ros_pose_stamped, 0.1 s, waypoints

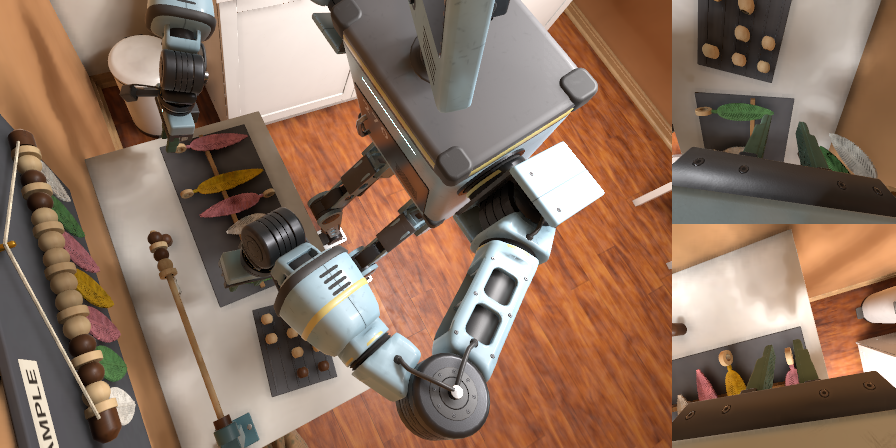R 467 -281 69, 28 -2 -96, -15 -99 -2, 26. L 474 97 138, 22 -2 -98, 95 -20 22, 36. Base. Camera 549 265 919, -34 -22 -92, -84 51 19
right_pose: {position: {x: 0.4672, y: -0.2805, z: 0.0689}, orientation: {x: 0.987, y: -0.075, z: 0.143, w: 0.001}}
right_gripper: {position: 0.0261}
left_pose: {position: {x: 0.4745, y: 0.0969, z: 0.1384}, orientation: {x: 0.771, y: 0.627, z: 0.078, w: 0.080}}
left_gripper: {position: 0.0357}
base: {forward: 0.0000, left: 0.0000, turn_left: 0.000}

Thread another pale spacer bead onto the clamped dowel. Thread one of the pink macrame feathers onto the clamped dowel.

right_pose: {position: {x: 0.4675, y: -0.2805, z: 0.0692}, orientation: {x: 0.987, y: -0.075, z: 0.143, w: 0.001}}
left_pose: {position: {x: 0.4654, y: 0.1440, z: 0.0831}, orientation: {x: 0.792, y: 0.611, z: 0.016, w: 0.008}}
base: {forward: 0.0001, left: -0.0002, turn_left: 0.000}
